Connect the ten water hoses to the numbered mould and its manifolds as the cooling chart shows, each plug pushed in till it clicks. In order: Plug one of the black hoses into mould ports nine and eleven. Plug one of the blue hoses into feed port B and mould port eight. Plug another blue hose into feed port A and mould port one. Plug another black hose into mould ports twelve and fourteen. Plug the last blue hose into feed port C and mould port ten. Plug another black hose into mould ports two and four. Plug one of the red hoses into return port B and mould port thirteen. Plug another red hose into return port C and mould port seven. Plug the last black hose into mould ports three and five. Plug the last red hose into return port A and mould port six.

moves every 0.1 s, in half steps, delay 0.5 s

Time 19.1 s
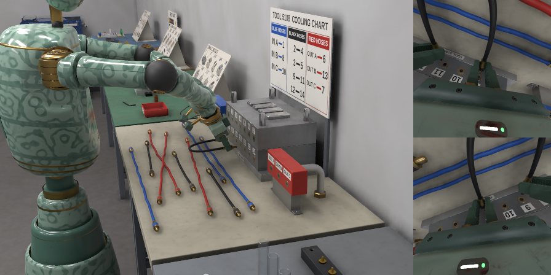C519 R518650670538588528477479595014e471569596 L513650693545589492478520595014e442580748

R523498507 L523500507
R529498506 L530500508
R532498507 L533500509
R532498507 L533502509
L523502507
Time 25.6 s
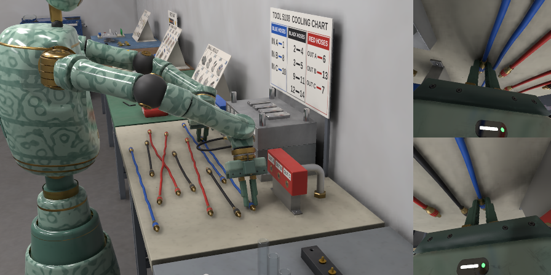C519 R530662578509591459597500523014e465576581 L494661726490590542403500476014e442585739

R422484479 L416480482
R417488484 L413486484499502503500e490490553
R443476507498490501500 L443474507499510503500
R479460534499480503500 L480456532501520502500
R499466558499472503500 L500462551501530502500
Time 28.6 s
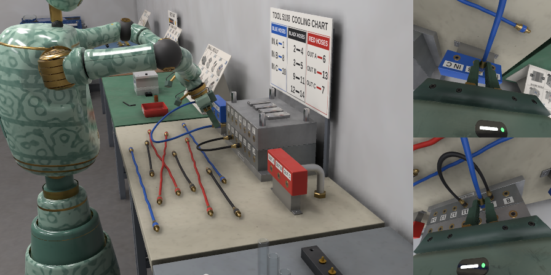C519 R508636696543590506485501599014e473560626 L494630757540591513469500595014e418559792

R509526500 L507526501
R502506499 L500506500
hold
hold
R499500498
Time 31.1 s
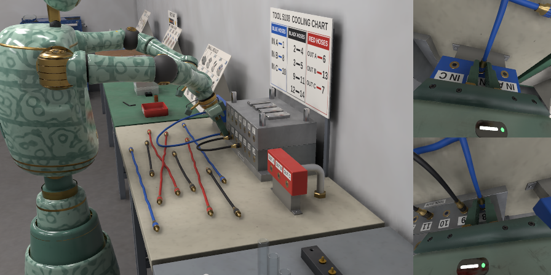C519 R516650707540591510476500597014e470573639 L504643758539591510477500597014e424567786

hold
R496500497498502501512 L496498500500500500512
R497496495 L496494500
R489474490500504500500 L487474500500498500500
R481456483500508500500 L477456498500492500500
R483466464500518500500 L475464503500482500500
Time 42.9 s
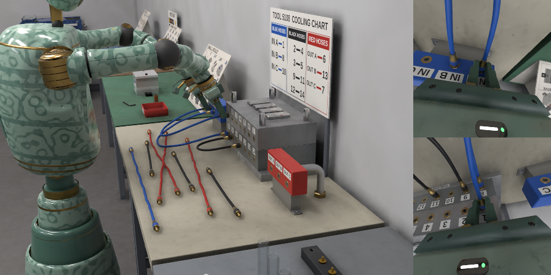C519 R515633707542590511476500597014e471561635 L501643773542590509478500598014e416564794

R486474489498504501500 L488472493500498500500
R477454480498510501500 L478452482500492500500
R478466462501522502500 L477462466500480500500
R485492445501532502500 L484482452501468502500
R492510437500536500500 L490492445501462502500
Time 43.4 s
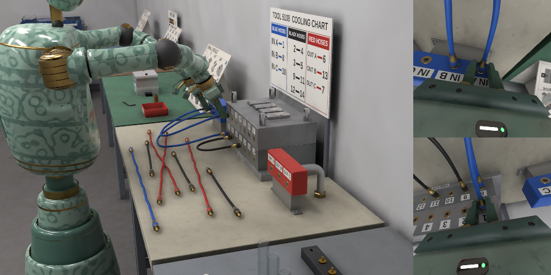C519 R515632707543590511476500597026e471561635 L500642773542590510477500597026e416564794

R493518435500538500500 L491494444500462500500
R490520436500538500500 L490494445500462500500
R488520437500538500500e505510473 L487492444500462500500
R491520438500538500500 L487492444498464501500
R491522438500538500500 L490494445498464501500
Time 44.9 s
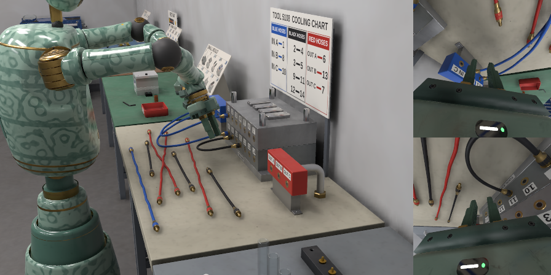C519 R506639661532590472565500576023e473558613 L489631733516590540408500538023e438556764

R489522439500536500500 L489494443500464500500
R488522442500536500500 L489494443500466500500
R490518451500532500500 L490494450500468500500
R492512464500524500500 L492494460500474500500
R495506480500514500500 L494496478500486500500
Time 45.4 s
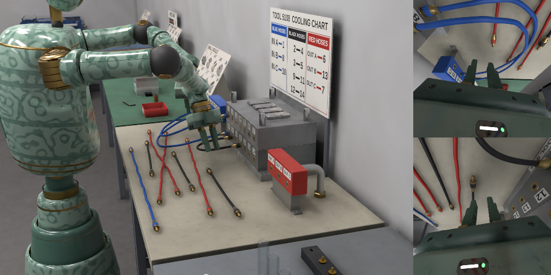C519 R503645644520591463588500547023e472562603 L486630718501591542400500503023e443558748

hold
R498498501 L498500501
hold
hold
B500495500
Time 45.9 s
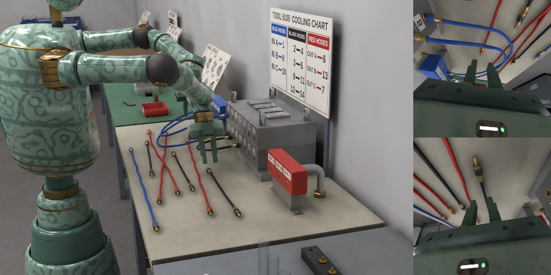C519 R501650632510591459597500523023e471565596 L484629706490590542403500477023e444560736

B500487500
B500478500
B500470500
B501463500
B501457500
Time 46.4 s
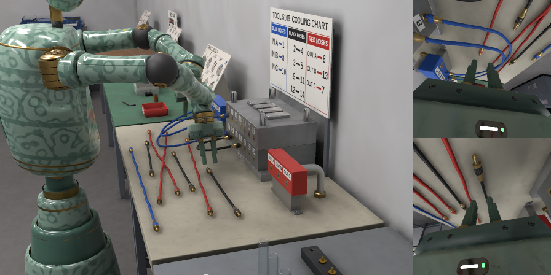C519 R501650632510590459597500523023e471565595 L484629705490590541403500477023e445560735

B500452500
B500449500
B500447500
B500447500
B500449500
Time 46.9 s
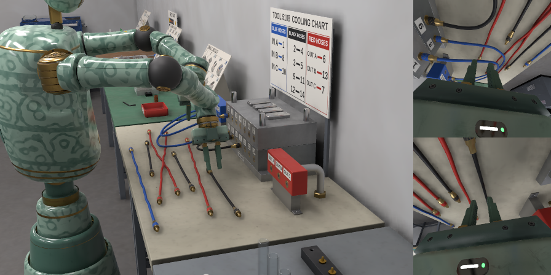C519 R506650615510591459597500523023e476565578 L489629688490590541403500477023e449560718

B500453499
B500458499
B501465500
B501472500
B500480500
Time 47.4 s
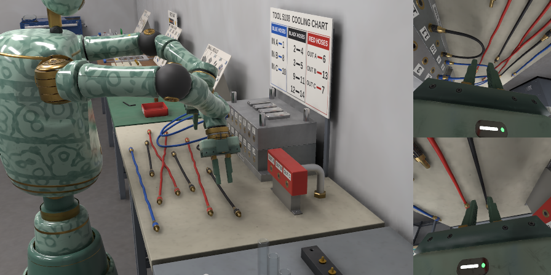C519 R513650587510591459597500523023e483565551 L496629660490590542403500477023e456560690

B500489500
hold
hold
hold
hold
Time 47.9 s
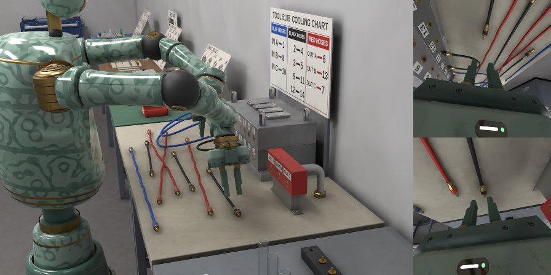C519 R517650569510591459597500523023e487565533 L500629642490590542403500477023e460560673

hold
hold
hold
R501506502 L498530501
R503514501 L501564502500498500500
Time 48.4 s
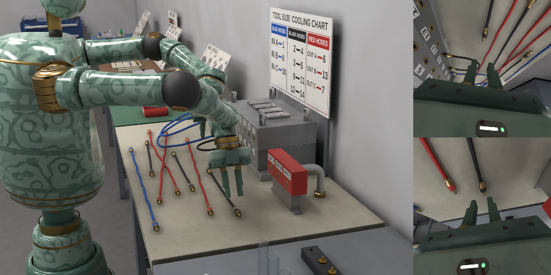C519 R517650568510591459597500523023e487565532 L500629642490590542403500477023e461560672

R504520503 L502584504
R504522503 L500588504499498498500
R504522503 L500584504
R503524501 L499576503
R500532500500498500500 L500562500
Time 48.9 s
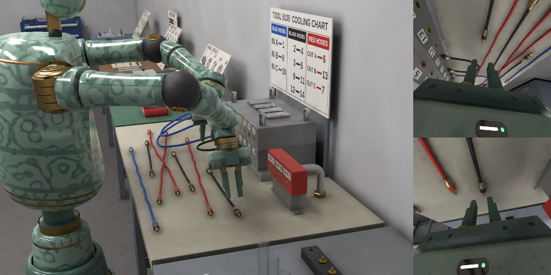C519 R518652569510591459597500523023e487566533 L501638642489590542403499476023e461565671

R500536500 L500546500
R498522501 L500524500
R498506501
L497500499
hold
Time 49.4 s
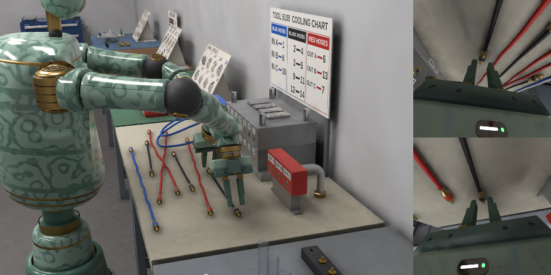C519 R519659569510591459597500523023e488571535 L501658643489590541403500476023e460579668

R500498500
R500498500500500500477 L500498500500498500477
hold
hold
hold
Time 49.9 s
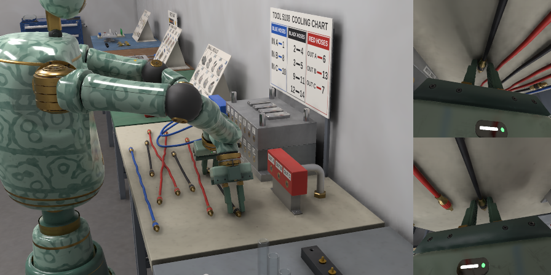C519 R518662569510591459597500524023e488573536 L501661643490591541403500476023e459582667

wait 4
R497498499
hold
hold
hold
R498476501 L498480501
R499456503500498500500 L499462503500502500500
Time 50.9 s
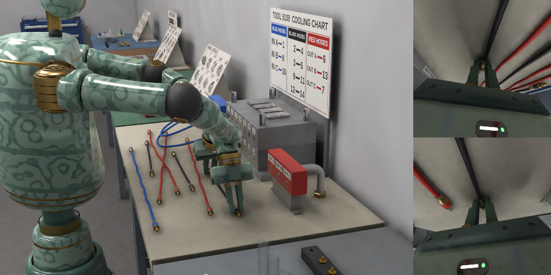C519 R518662569510591459597500524014e488573536 L501661643489591541403500475014e459582667

R502460510500488500500 L502460514500514500500
R507478519499476498500 L504468527500526500500
R510486526499468498500 L507470534500532500500
R509488529499466498500 L510472535500534500500e497474550
R509488529499464498500 L510472535502536499500
R509490529499464498500 L510474535502536499500
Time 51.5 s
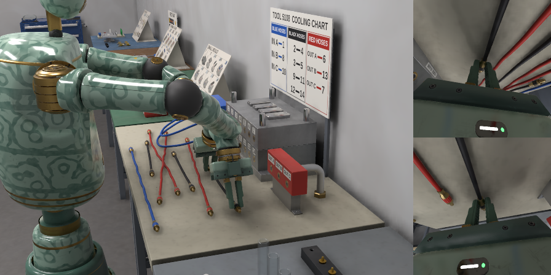C519 R518656570511591459597500526014e488568535 L501656643491591541403500477014e460577670

R508490531499464498500 L509476533501534497500
R507490534499466498500 L510482531501534497500
R507492539501466497500 L512488525501536497500
R507492543501464497500 L512492521501536497500
R505490548501464497500 L514494516500536496500
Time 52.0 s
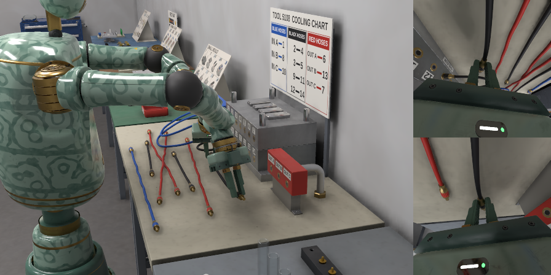C519 R521652578524591465584499554014e488565538 L503648651505591541400501509014e460569683

R504490551503464496500 L515496513498536496500
R503490554505464496500 L514496511498536496500
R502488556505464497500 L515496508497536495500
R501488559504464498500 L513496505496534495500
R501490559505466497500 L514496502496534495500
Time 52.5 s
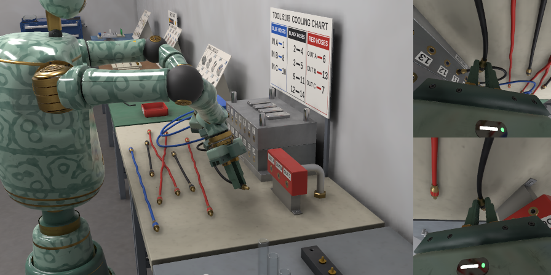C519 R523650589535590476562496578014e489563542 L507644658521591537409504541014e458564692

R500490562505466497500 L516496501496536495500
R500490562506466499500 L515496499494536496500
R499488564508466498500 L516496497494534496500
R498488567508464498500 L516496497494534496500
R498490567509464500500 L517496494493534494500
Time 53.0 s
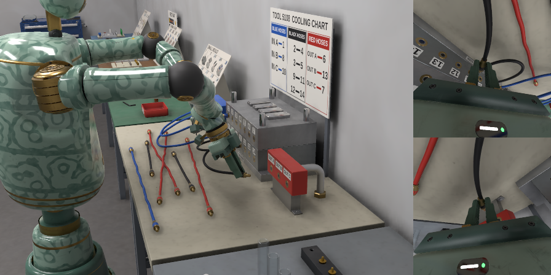C519 R523647605543590493532492594014e489562546 L511643660535590525428509569014e454563701

R498492567509466500500 L517496494491534495500
R501500564507470501500 L519504493492530497500
R505512553507476501500 L520516495495524498500
R510526535504484500500 L519532498497516499500
R513534518503492501500 L517536499497508499500
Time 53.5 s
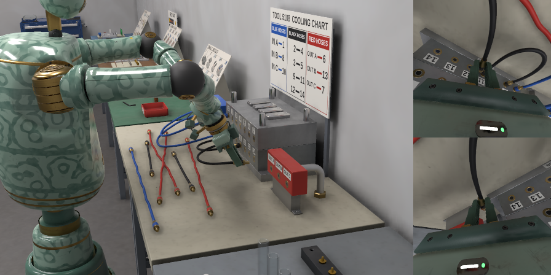C519 R524644622543589513499485599014e490563551 L516643660544590507456515588014e451564708

R508524507 L509524500
hold
R497498499
hold
R501498497 L502498499
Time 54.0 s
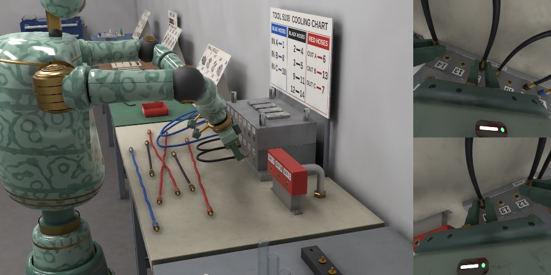C519 R525648636538588527477480595014e489570557 L521648658545589492477520595014e450570709

R505496496 L506496499
R507494497501500497500 L510492498
R508494498 L510492498
R506498499 L507496501
R510498502 L508498503
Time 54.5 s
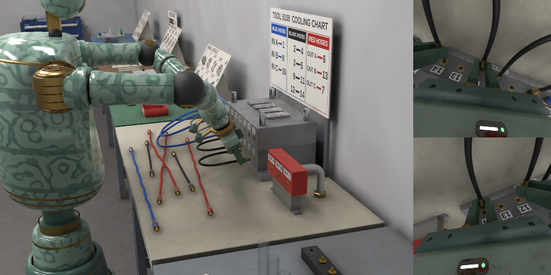C519 R526650637538588528477479595014e489570558 L522650659546589491478521595014e450571709

R513498505 L512500503
R518500505 L520500504
R525500506 L525498506
R531496505 L530498508
R534496506 L533498509
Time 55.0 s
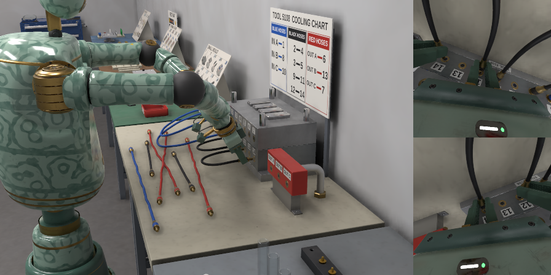C519 R528649636539588528477479595014e489570557 L525649659546589491478521595014e451571708

R532496507 L533498509
R524498504 L523498507
R512496501 L512498503
R502496499 L503498501501500493500
R496496497 L497498499
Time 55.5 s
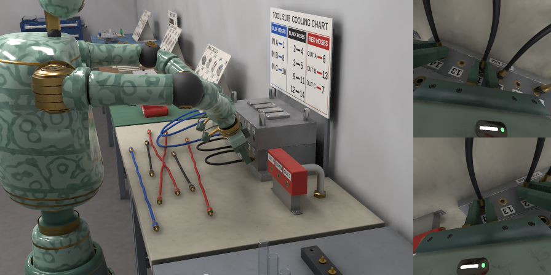C519 R531650637537589528477480595014e489572560 L528649659544590491477521595014e452573705

R492496497 L493496499
R492496497 L493496499
hold
R492496497
hold
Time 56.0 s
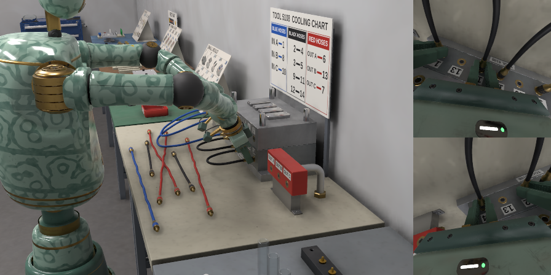C519 R532650638538588528477479595014e489571559 L529649659545589491477521595014e452572706

R492496497500500500512 L493496499500500500512
R494496496 L495496498
R497492495 L496494502
R489476485498504501500 L485476505500496500500
R473460471498508501500 L465458510502492499500
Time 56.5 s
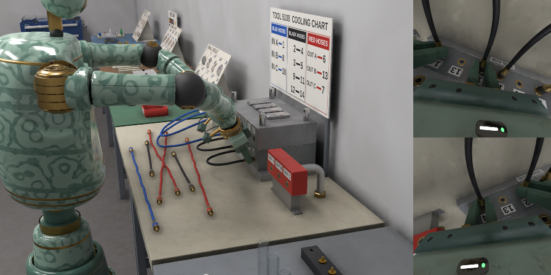C519 R532650638539588529477479595014e489571559 L529649659546588491478521595014e452572706

R456468448497520499500e502470453 L442468514503482501500e480472534
R447490425496532500500e499480452 L426490517504468503500
R447504417496538500500 L423502519505462502500
R447506417496538500500 L422506522505462502500
R445506417495538503500 L420508522504462505500
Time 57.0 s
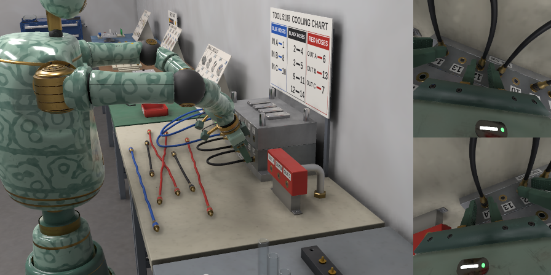C519 R529645634539588527479480596026e490567555 L525644660546588493475521595026e450568710

R445506417495538503500 L422506522504462505500
R446506415494540501500 L421506520504460505500
R446506415495540503500 L421506520504460505500
R446506415495538503500 L420506522503462505500
R445506416495538503500 L420506522503462505500
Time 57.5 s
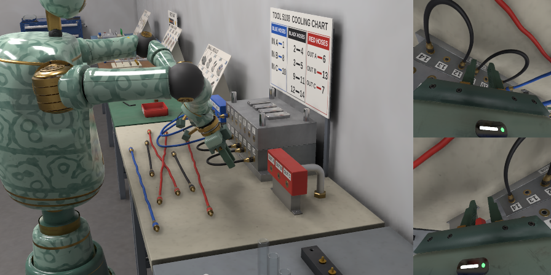C519 R515644612545589510512484598026e489562543 L504644666544589511445517582026e446564716

R445506417495540503500 L420506522505460506500
R445506416495540504497 L421508520503460507497
R445506416495540504500 L421506520503462505500
R445506416495540504500 L419506521503462505500
R445506416495538504500 L419506521502462508500
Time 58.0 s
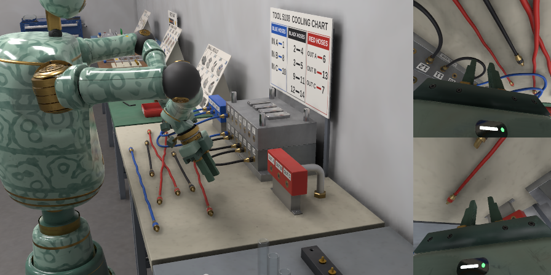C519 R501646589543589490546488588026e487560533 L483645672534590528419513557026e444562718

R445508416495538504500 L420508522502460508500
R445506416495540504500 L419506521501460506500
R443506416496540506500 L419506521501462506500
R443506416496538506500 L421506520501462506500
R445506417498538505500 L423506521501462506500e471528527
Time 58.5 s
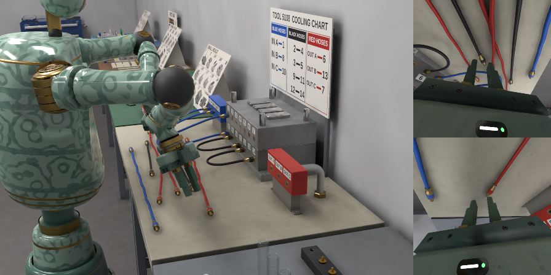C519 R486647567533590472575493566023e483561521 L461647678517591539403507525023e443564720

R453504429498534505500 L433506516501468506500e471526527
R463504445497526504500 L447504514500476504500
R481504469499514503500 L470500507501486502500
L490500502
hold
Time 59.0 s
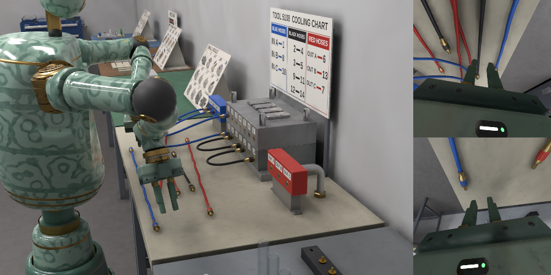C519 R472649544516591461594498535023e472564502 L439649683497591542401502489023e436570727

R500498500
hold
hold
B500503500
B500514500
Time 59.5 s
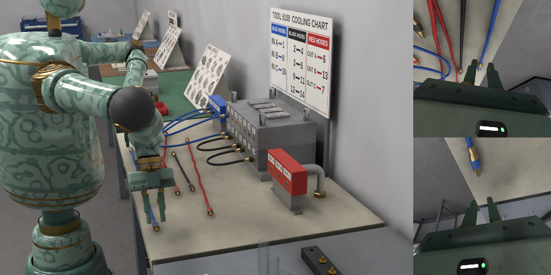C519 R467650536509591459597500523023e465565495 L432649685491591541403500477023e433573729

B500527500
R497496508497500499500 B500534500
B500535500
B500527500
B500514500
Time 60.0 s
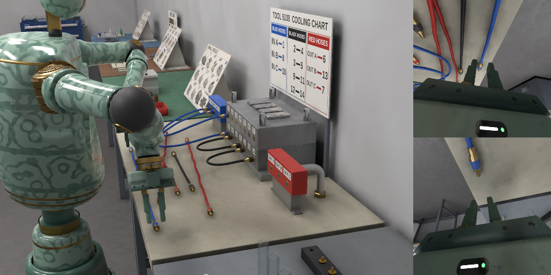C519 R467650538509591459597500523023e464565498 L432649687490590542403500477023e432573732

hold
hold
hold
hold
R504524498 L498524501
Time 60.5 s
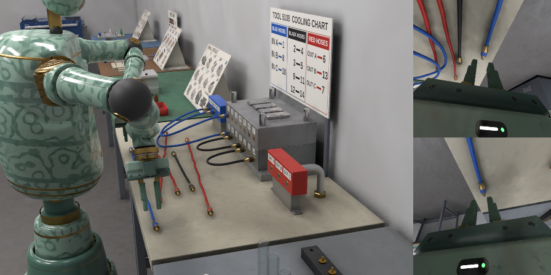C519 R463649554510590458597500523023e462565513 L428650703491591541403500477023e429573746

R510550493500498500500 L498548496500498500500
R508554494 L498554496
R504544498 L500544500
R498524501502500499500 L498524501
R498506501
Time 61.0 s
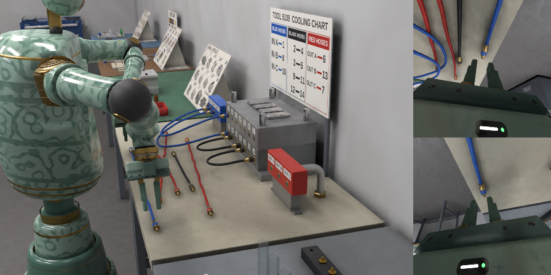C519 R463652553510590458597500523023e462566513 L428651702490591541403500477023e429574746

L499500498
R500500500
hold
R500500500500500500477 L498500501500500500477
hold
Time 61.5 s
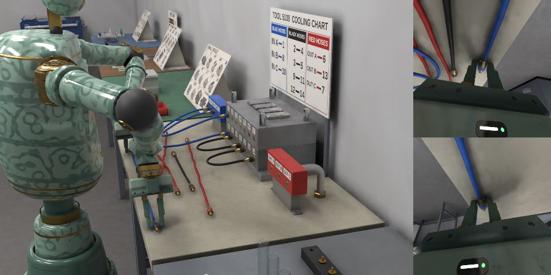C519 R464661553510591459597500524023e464571515 L428661702490591541403500476023e429580744

hold
L500498500
hold
hold
R500476500 L500478500
R502452504500498500500 L502454504
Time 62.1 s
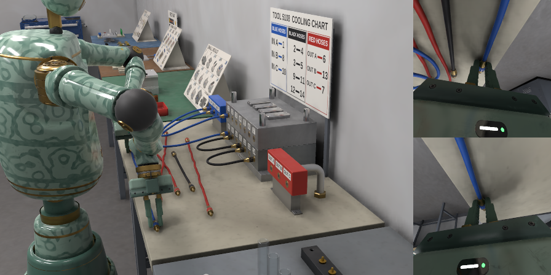C519 R464661553510591459597500524014e464571515 L428661702490591541403500476014e429580744

R509440515500492500500 L512434516500508500500
R520444533500484500500 L522426532500518500500
R535460554499474498500 L536432549501526502500
R545478572499466498500 L548444564501534502500
R549486581499462498500 L553452566502538499500
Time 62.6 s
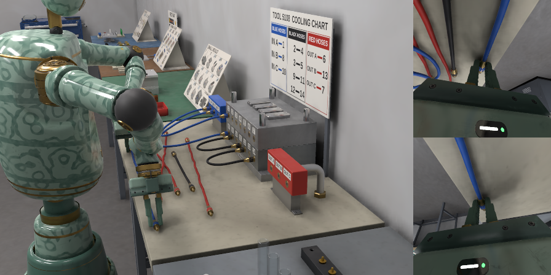C519 R465658553510591459597500524014e462568514 L428658702490591541403500476014e429577746

R548488583501462497500 L553460561502538499500
R545488587503462496500 L555472556502538499500
R545488590505462496500 L555484551502538499500
R545488596506462495500 L556490549502538499500
R544486599506462495500 L556490544502538499500
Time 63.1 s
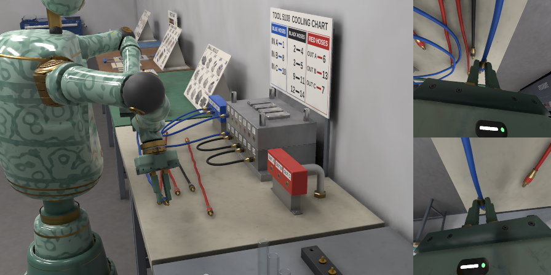C519 R473647566520590462589499546014e473562526 L437640714499591541400500499014e417558755

R543486599506462495500 L556490540499538498500
R542488602508462494500 L557490537499538498500
R540488607509464496500 L557492533500536500500
R539488610509464496500 L558492528502536499500
R539488610511464495500 L558490524501536497500e490518507
